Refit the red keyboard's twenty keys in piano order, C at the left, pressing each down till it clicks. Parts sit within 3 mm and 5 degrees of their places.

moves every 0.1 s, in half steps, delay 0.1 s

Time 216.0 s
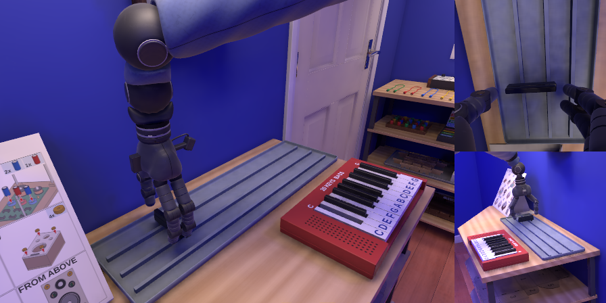C526 R462594378497600504561505421105t500436677i515563678m485563678e570475380

Rt500504500i500488500m500489500
Rt500504500i500495500m500495500
Rt500492500i500501500m500495500
Rt500499500i500497500
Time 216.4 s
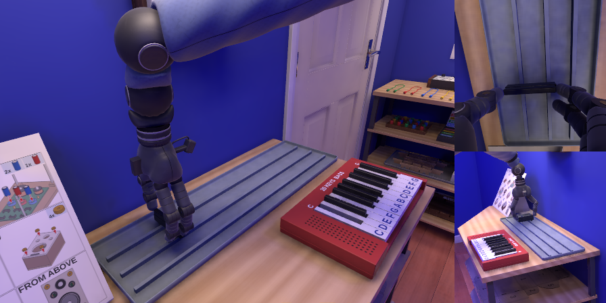C526 R462594378497600504561505421086t500443677i515552678m485550678e570475380

Rt500509500i500491499m500492499
R501494499t500521498i500483498m500486498
R501484499t500521498i500483498m500485498
R503474494t500521497i500478497m500487498
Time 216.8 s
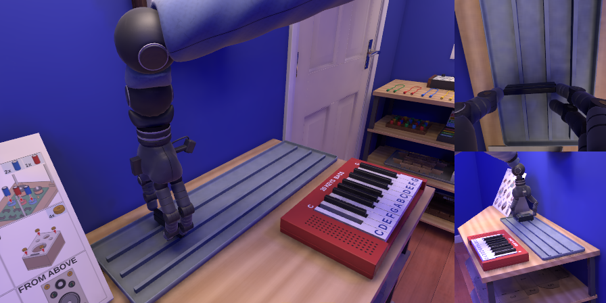C526 R462594378497600504561505421080t500444677i515552678m485542677e570475380

R513466482t500521498i500474497m500491499
R530462470t500519498i500477497
R550456459t500515499i500479498m500500501e536464519
R566454454t500511500i500481499m500504501e547460526
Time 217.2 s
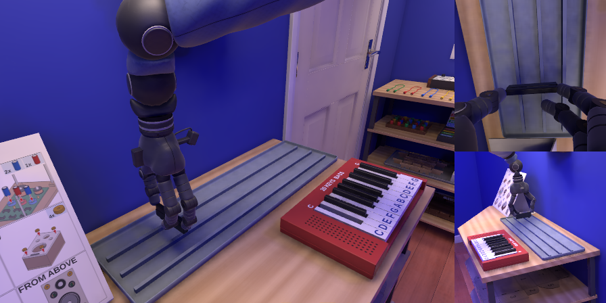C526 R465588375497600504561505421072t500447676i515553678m485529676e573470381

R582460469t500508500i500483499m500506501e561468539
R593478490499500499500t500507500i500485499m500506501e570478547
R599490503i500484499
R601494510t500512499i500480498m500499500
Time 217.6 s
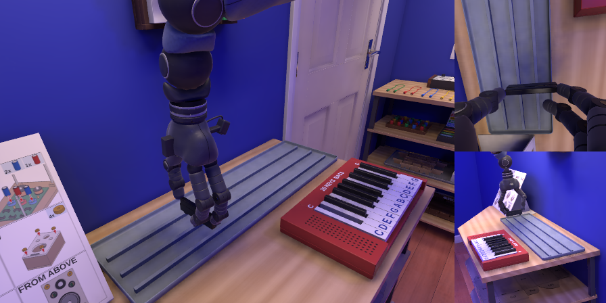C526 R481581369496600505561506421075t500446677i515553678m485534677e587462389

R601496513t500515499i500478498m500496499
R601498513t500517499i500477498m500495499
R601498513t500516498e581494541
R603498512499498499500t500515498i500480498m500499500e584492538
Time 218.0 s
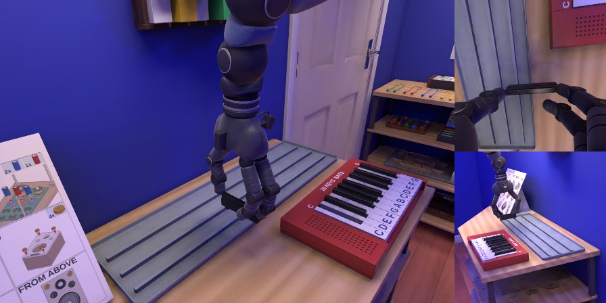C526 R503580372496600505561506421074t500446677i515553678m485532677e605460400

R600496512t500513499i500481498m500501500
R600496512t500511499i500482498m500502500
R601498513500500497500t500510499m500503500
R598498513t500509500i500483499m500503501e586500527
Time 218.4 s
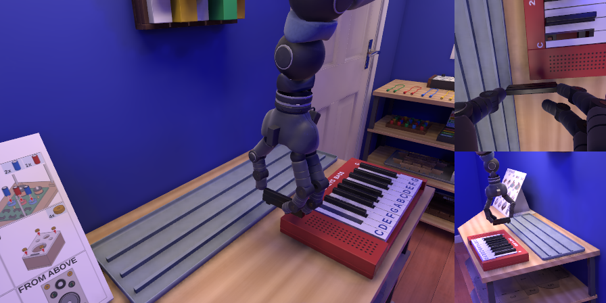C526 R524580375495600504562506422073t500447677i515553678m485532676e624458408

R600498512e589502524
R597498512t500512499i500479498m500499500e590504522
R581508509t500515498i500478497m500497499e575510519
R558514507t500516498m500496499
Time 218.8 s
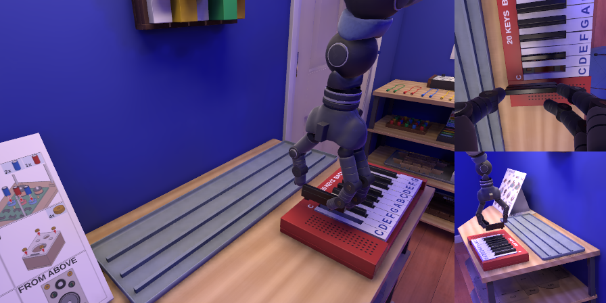C526 R546580378496600504562506422075t500446677i515552678m485534677e644458413

R533516503
R513512501t500514499i500481498m500499500
R503508497t500512499i500482498m500502500
Rt500511499i500483498
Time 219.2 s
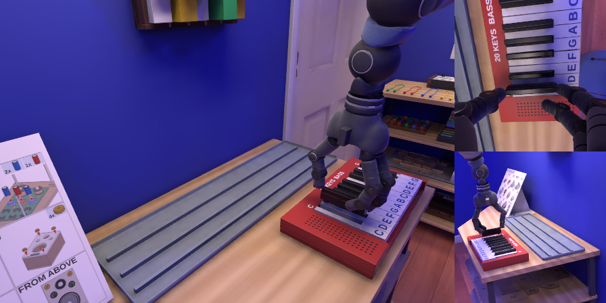C526 R554583379496600504562505422073t500447676i515553678m485531676e651460415

Rt500510500m500503501
Ri500483499
Rt500511499i500480498m500501500
R497498494501500501500t500513499i500479498m500499500
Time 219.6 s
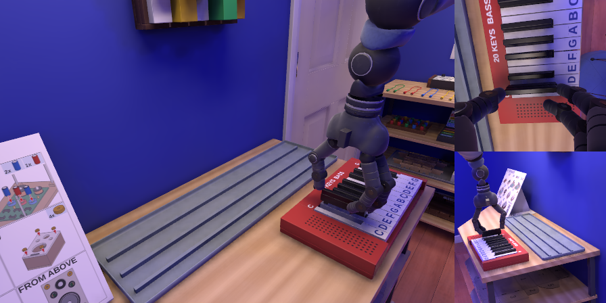C526 R554584379497600504562505422075t500446677i515553678m485534677e651461415

R495500490504502504500t500515499m500498500
R492502488506502505500m500498500
R494502489t500514499i500480498
R497504494501502501500t500513499i500482499m500500499
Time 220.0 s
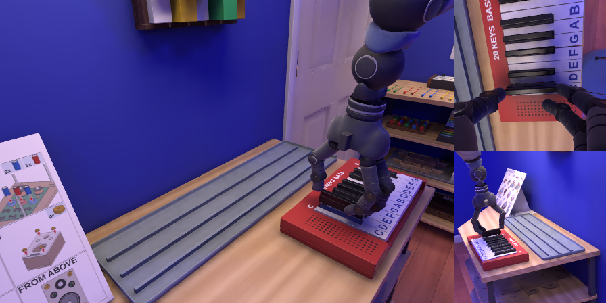C526 R553585378494600507561509421074t500446677i515552678m485532677e650461415

R500508497
R500510497t500512499i500483498m500502500
R500508497i500480498
R501506496t500513499i500479498m500500501
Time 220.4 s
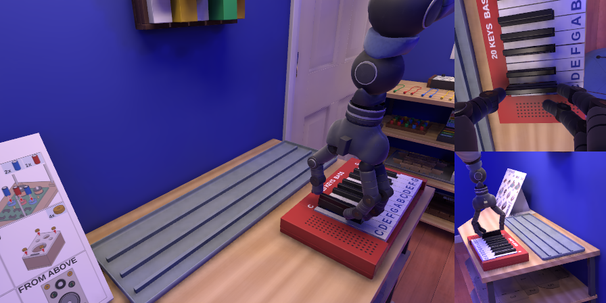C526 R553587378494600507561509421074t500446677i515553678m485533676e649462415

R501504496m500499500
R500506497499500499500t500514499i500479498
R499506499496500496500t500513499i500480498
R499506499496500496500
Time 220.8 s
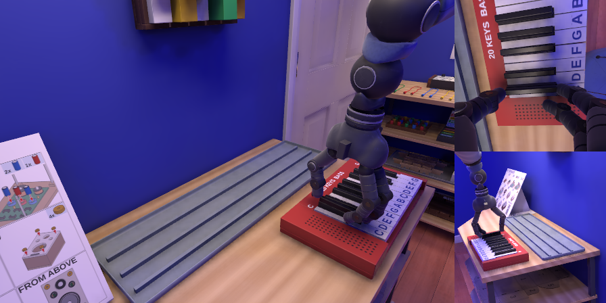C526 R553589378495600506561508421074t500446677i515553678m485533677e648463416

R499506499497500497500i500482498m500501500
R500504497
R500502497
R500498497
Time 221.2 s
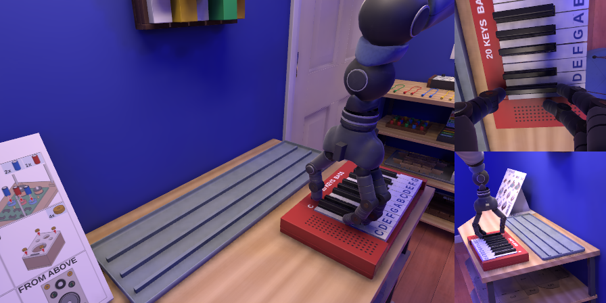C526 R553590378497600504561505421074t500446677i515553678m485533677e647464416

hold
Rt500512499i500480498
Ri500482498
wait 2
Rt500507499i500489499
Rt500501500i500498500
Rt500499500i500501500m500501500
Rt500498500i500503500m500503500
Rt500497500i500504500m500505500
Rt500494500i500506500m500510500
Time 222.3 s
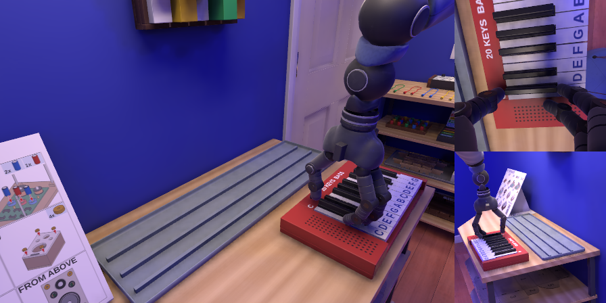C526 R553590378497600504561505421078t500444677i515554678m485534677e647465416

Rt500490500i500513500m500523501
Rt500494500i500514500m500522501
Rt500499500i500513500
Ri500508499m500507500
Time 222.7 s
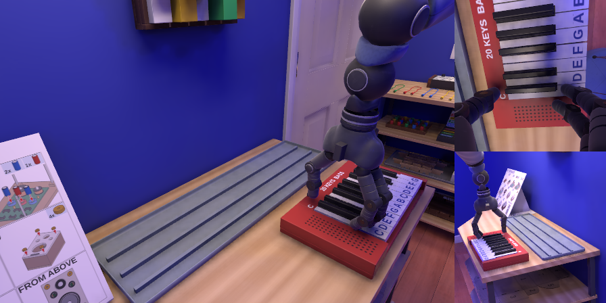C526 R553590378497600504561505421101t500436677i515564678m485554678e647464416

R501490499
R501472499i500502499
R493462505499498499500i500495500
R474472520494496495500i500491501
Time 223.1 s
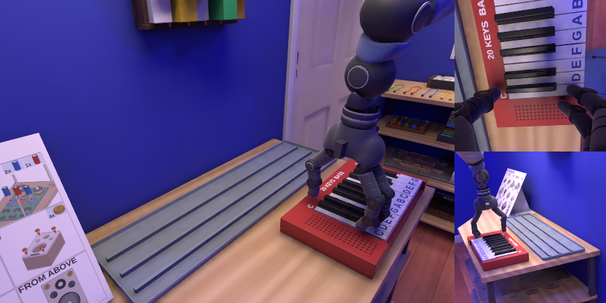C526 R553588378496600504561505421106t500437677i515572677m485560678e648463416

R457488536493496493500i500491501
R448500545i500494500e464504495
R457508539
R476514521
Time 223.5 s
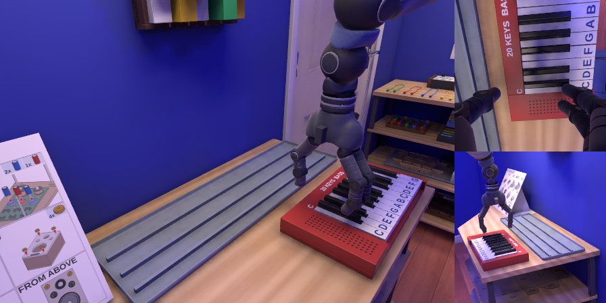C526 R545585385500600500563500422102t500437677i515563678m485560678e643463415

R492518509
R499516501
R500512497504500501500
R500512497506500503500i500499501
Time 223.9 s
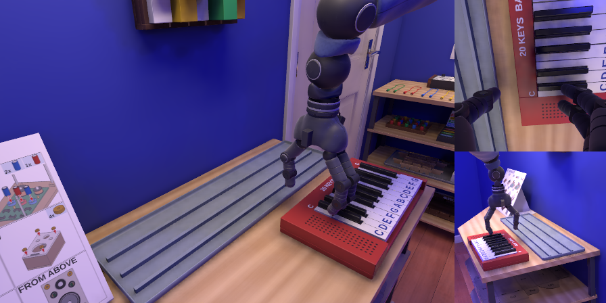C526 R542588389500600499563500422101t500437677i515562677m485560678e641465415

R500512497
R500512497
Ri500498502
hold
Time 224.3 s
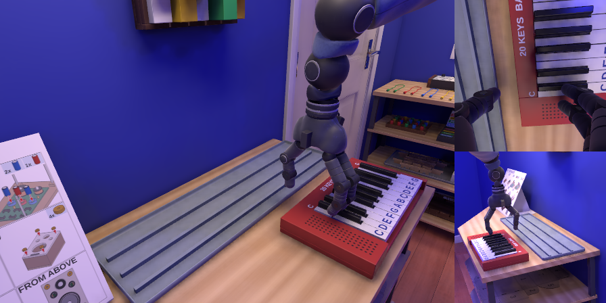C526 R542588388501600500563499422102t500437677i515562677m485560678e639465415

Ri500497503
R501504496t500494500i500504503m500507500
R500486497502500504500t500486500i500513502m500515500
R503468497t500480500i500521501m500517500
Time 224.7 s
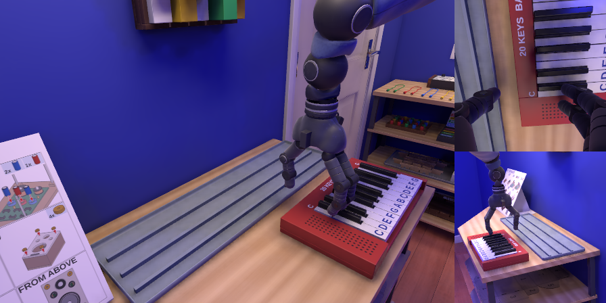C526 R542588388501600500563499422103t500436677i515562678m485562678e639465415

R507448498502498504500t500476500i500524499m500520501
R518434500501496501500i500513500m500513501e534464493
R538428505501496501500t500493500i500508499m500510500
R559428510500494500500t500498499m500505499
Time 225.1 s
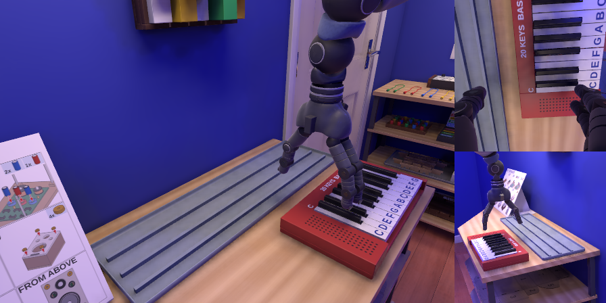C526 R544579389500600500564500423153t500410677i515588679m485586679e644460414

R576438515500494500500
R584448517501494499500
R590452519501494499500e596486498
R592454518500492497500e599488495
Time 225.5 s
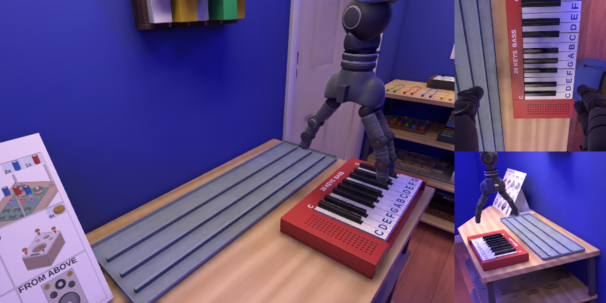C526 R559566392499600500567501426153t500408676i515590678m485590678e663454413

R590454517499492499500e599494492
R586458518500494497500e597492488
R577462516500496497500e579470475
R560470511500496497500e562456467
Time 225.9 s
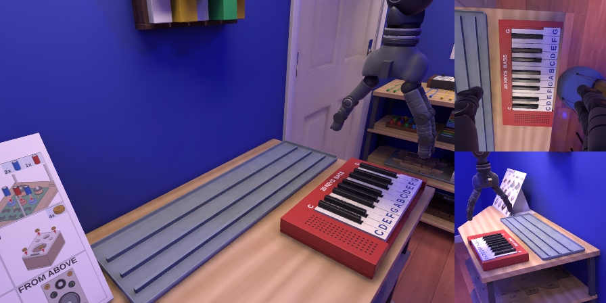C526 R578557397499600500571501430153t500408676i515590678m485590678e685452411

R543474506e545460471
R529482504501498499500e530482484
R514490502
hold
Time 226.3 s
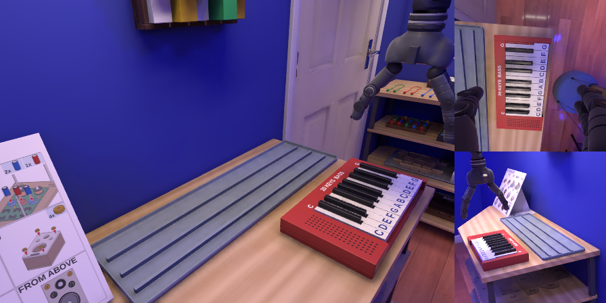C526 R588552399499600500573501431153t500408676i515590678m485590678e695444405

hold
hold
hold
hold
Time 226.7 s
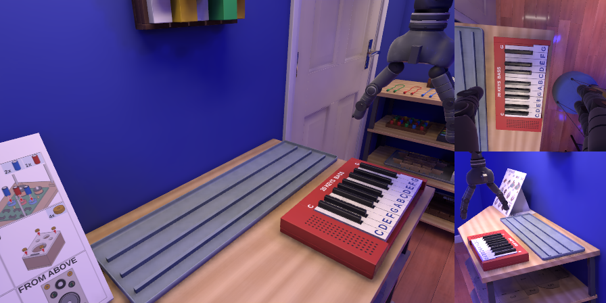C526 R589552399500600500573500431153t500408676i515590678m485590678e696444405

R498496496
hold
hold
hold
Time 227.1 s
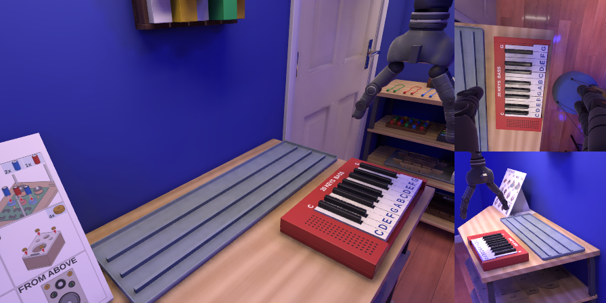C526 R589552399500600500573500431153t500408676i515590678m485590678e695444405

hold
hold
hold
hold
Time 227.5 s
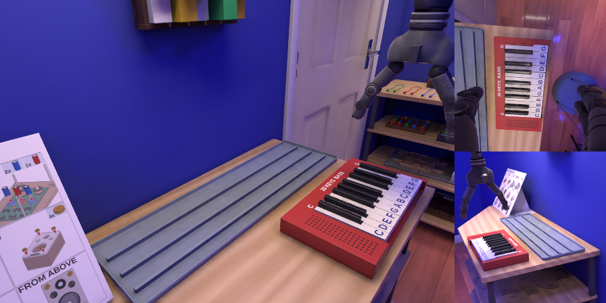C526 R589552399500600500573500431153t500408676i515590678m485590678e695444405

hold
hold
hold
hold
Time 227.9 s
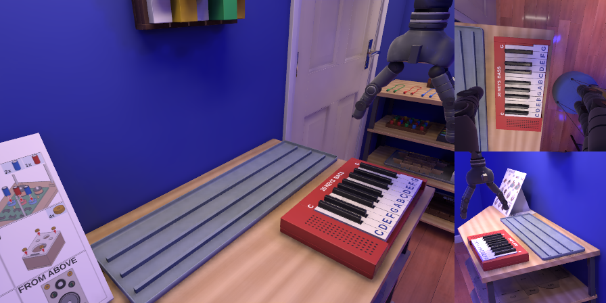C526 R589552399500600500573500431153t500408676i515590678m485590678e695444405

done
